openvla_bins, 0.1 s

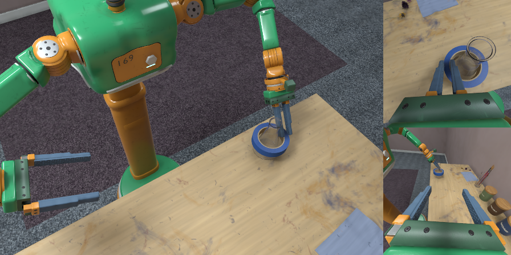R -197 93 576, 87 -5 49, 36 74 -57, 80. L 288 14 932, 23 95 23, -94 27 -19, 15. Camera 840, 0 -58 -81

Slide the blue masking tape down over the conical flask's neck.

128 128 128 128 128 128 255 128 129 129 128 128 128 0
